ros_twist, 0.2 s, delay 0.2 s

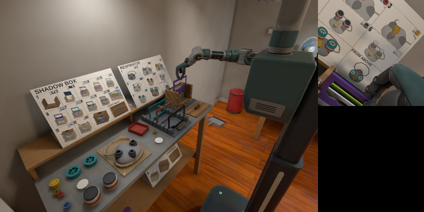R 604 -237 1055, 7 -1 -100, 100 1 7, 0, tips 15 40 124, 23 54 125, 7 53 125, -10 42 56, -22 42 51. Base. Camera 24 702 1447, 56 -66 -50, -77 -63 -4

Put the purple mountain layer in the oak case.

twist: {linear: {x: -0.001, y: 0.004, z: -0.093}, angular: {x: 0.00, y: 0.00, z: 0.00}}
gripper: {position: 0.000}
thumb: {thumb_x: 0.000, thumb_y: 0.000, thumb_z: 0.000}
index: {index_x: 0.000, index_y: 0.000, index_z: 0.000}
middle: {middle_x: 0.000, middle_y: 0.000, middle_z: 0.000}
ring: {ring_x: 0.000, ring_y: 0.000, ring_z: 0.000}
little: {little_x: 0.000, little_y: 0.000, little_z: 0.000}
cmd_vel: {linear: {x: 0.000, y: 0.000}, angular: {z: 0.00}}
